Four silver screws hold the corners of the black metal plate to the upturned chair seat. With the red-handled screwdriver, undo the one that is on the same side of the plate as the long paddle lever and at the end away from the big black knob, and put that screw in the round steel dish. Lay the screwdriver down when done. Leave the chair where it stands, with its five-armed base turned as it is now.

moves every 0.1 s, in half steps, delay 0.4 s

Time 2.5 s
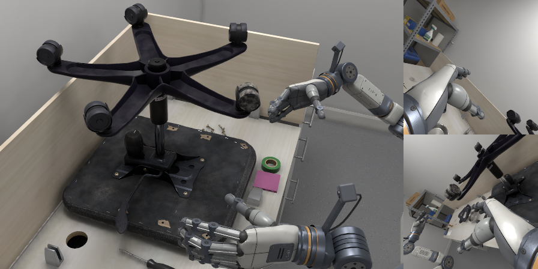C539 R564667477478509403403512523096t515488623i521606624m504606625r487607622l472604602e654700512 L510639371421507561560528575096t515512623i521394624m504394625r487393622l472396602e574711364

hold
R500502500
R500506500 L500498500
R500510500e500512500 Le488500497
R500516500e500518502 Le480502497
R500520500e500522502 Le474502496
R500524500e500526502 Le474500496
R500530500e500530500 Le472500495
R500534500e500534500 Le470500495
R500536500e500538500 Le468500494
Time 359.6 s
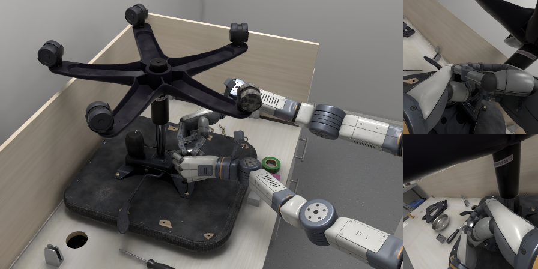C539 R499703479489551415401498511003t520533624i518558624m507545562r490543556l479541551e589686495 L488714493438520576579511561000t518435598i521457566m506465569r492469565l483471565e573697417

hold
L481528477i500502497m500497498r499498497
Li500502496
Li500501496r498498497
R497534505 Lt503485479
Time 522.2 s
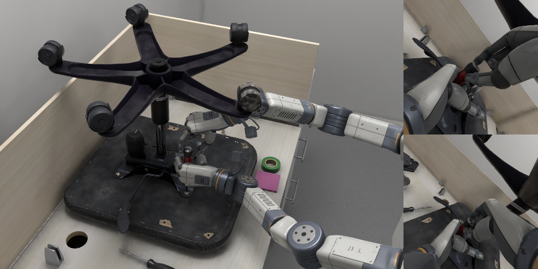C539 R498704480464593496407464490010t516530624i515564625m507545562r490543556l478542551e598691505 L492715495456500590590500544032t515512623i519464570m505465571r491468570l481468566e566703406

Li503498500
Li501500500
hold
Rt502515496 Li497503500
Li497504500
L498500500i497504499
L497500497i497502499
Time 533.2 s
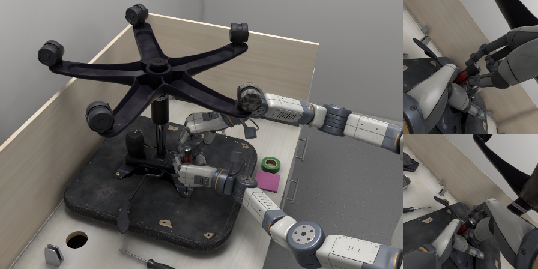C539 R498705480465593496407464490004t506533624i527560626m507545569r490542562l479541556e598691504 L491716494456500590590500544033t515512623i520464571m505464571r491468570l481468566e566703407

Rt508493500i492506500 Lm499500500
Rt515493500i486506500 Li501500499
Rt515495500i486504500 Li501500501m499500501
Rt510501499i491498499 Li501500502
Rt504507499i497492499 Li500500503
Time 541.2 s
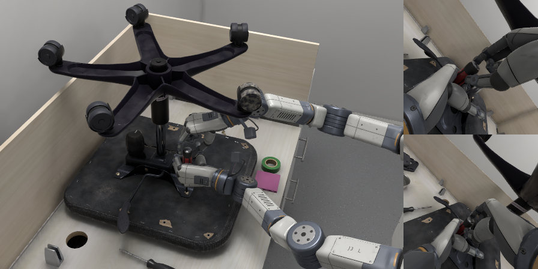C539 R498705480464593496407464490010t514529623i517564625m507545569r490542562l479541556e598691504 L491716494456500590590500544033t515512623i520464570m505464571r491468570l481468566e566703406

Rt502501500i499499500 Li502496501
Rt501505500i500495500 Li501497501
Rt500510499i501490499 Li499500500
Rt500513498i502487498 Li497503498
Rt498511497 Li497505498
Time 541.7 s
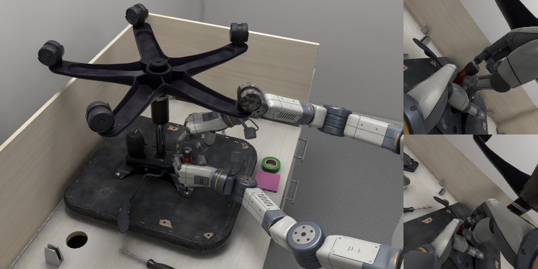C539 R498705480464593496407464490017t518525623i515568625m507545569r490542562l479541556e598692504 L491716494456500590590500544034t515512623i521462571m505464571r491468570l481468566e566703406

Li497505498
Ri501490497 Li498504498
Li500501499
Rt499509498 Li503498500
Li503495502
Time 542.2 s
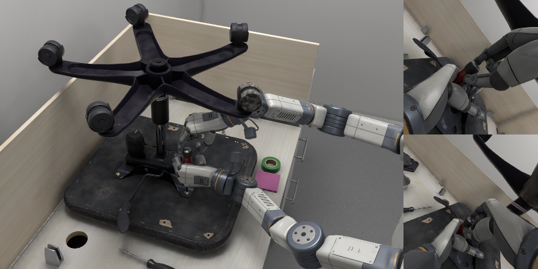C539 R498705480464593496407464490010t517529623i516564626m507545569r490542562l479541556e598692504 L491716494456500590590500544033t515512623i519464570m505464571r491468570l481468566e566703406

Li503495502
R500500500 Li502495502
hold
Rt502508498i501492498 Li499500500
Rt502502499i500498499 Li498504498
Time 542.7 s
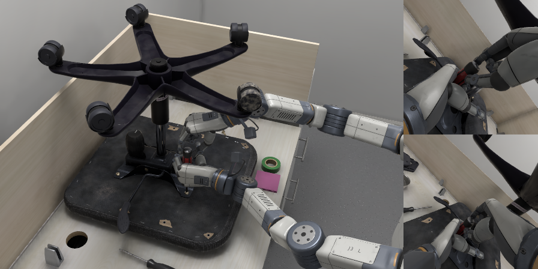C539 R498705480464593496407464490010t515530623i515564626m507545569r490542562l479541556e598691504 L491716494456500590590500544034t515512623i521463571m505464571r491468570l481468566e566703406

Rt502496500i499504500 Li497505498
Rt502495500i499505500 Li497505498
Ri500504500 Li497504498
hold
Li501499500
Li502497501
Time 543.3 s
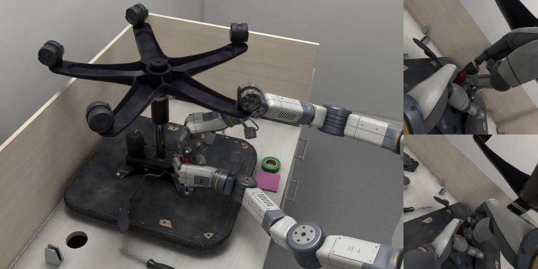C539 R498705480464593496407464490012t515528623i515565625m507545569r490542562l479541556e598691504 L491716494456500590590500544033t515512623i520463570m505464571r491468570l481468566e566703406

Rt499500500m500499501 Li502497501
Rt498500501m500499504r500500502l500500502 Li502497501
Li502497501
Rm499499504 Li501500505m500501501r500501501
Rm499500502r500499501l500499501 Li500501503
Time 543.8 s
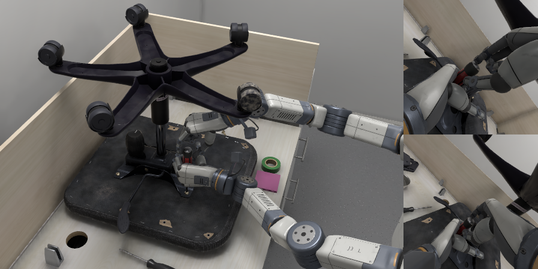C539 R498705480464593496407464490017t517525623i515569625m507545569r490542562l479541556e598692504 L491716494456500590590500544033t515512623i519465570m505464571r491468570l481468566e566703406

Li499503501
Rr500499501 Li499503501
Rr500499501l501499501 Li499502501
Rr500499501
hold
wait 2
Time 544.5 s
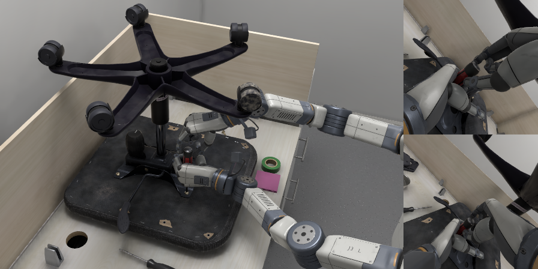C539 R498705480464593496407464490017t515524624i515569625m506544574r490541565l478540558e598692504 L491716494456500590590500544032t515512623i520466574m505465572r491468571l481468566e566703406

hold
R502496499
R503492495
R503492497
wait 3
Rt500505500i500495500
hold
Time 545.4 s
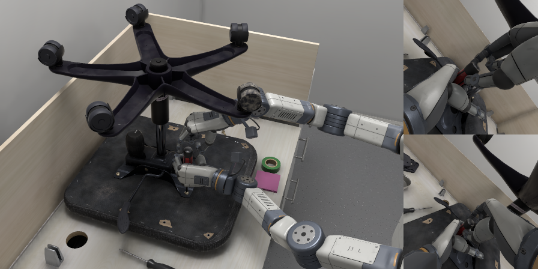C539 R499703479464593496407464490017t515525624i515569625m506544574r490540566l479539559e598691504 L491716494456500590590500544032t515512623i519466574m505465572r491468571l481468566e566703406

Ri500495500
Rt500501499i500498499
Rt501505498i501493498m500500499r500500499l500500499
Rt501507498i501492498m500500497r500500497l500500497
hold
Rt500508499m500500497r500500497
Rm500500497r500500497l501501498
Ri501493498m500500497l501501498
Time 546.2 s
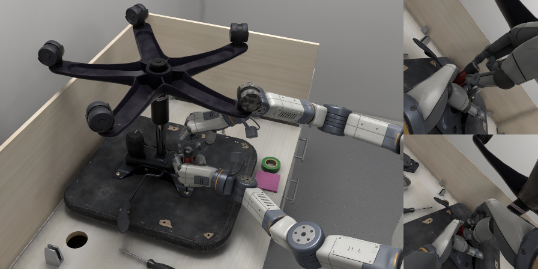C539 R499704479464593496407464490012t515528624i516565625m506544573r490540565l479539558e598691504 L491716494456500590590500544032t515512623i519466574m505465572r491468571l481468566e566703406

Rt501508498i501492498m500500497r500500497l501501498
Rm500500497r500500497l500500498
Rt501509498m500500497l500500498
Rm500500497r499501498l500500498
Ri501491498m500500497l500501498
Rt501509498m500501498
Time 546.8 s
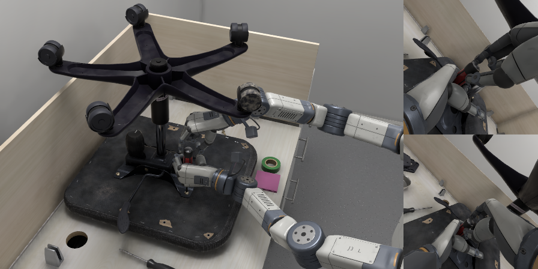C539 R499703479464593496407464490011t515528624i516565625m506544568r491540560l479540554e598691504 L491716494456500590590500544032t515512623i519466574m505465572r491468571l481468566e566703406

R500498500m500501498r500501499l500501499
Rt501510497i501490497r500501499l500501499
hold
Rr500501499
Rt500508498i501492498m500500501r500500501l500500501
Rt500499500i500501500m500500502r500499502
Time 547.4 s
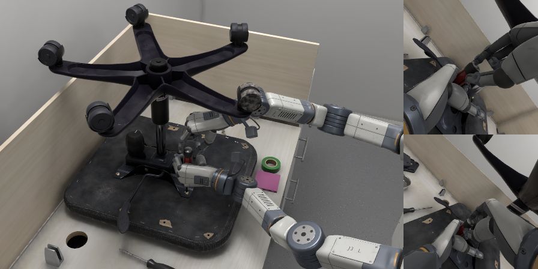C539 R499703479465593496407464490011t515528624i515565625m506545563r490541557l479541552e598691504 L491716494456500590590500544032t515512623i519466574m505465572r491468571l481468566e566703406

Rt500495500i500505500m500500503r500499503l500499502
Rt500496500l501499502
Rm500500502r500500502l501499502
Rm500500502r500500502
Rl500500501
Rt500502500i500497500m500500502r500500502l500500501
Rt501508499i501492499
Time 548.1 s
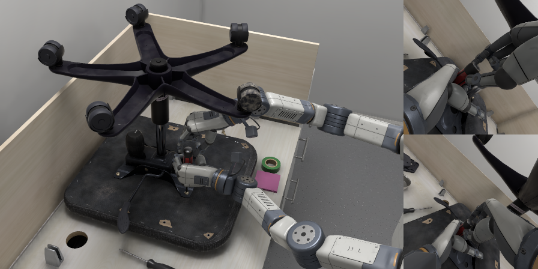C539 R499703479464593496407464490017t515524624i515568625m506545565r490541559l478541553e598691504 L491716494456500590590500544032t515512623i519466574m505465572r491468571l481468566e566703406

Rt501512498i501487498
Rt499512498i502487498m500500501l500500501
Rt498511498
Rt498511498i503489497r500500501
Rt497511498i503489497m500500501
Rt496511498i504489497
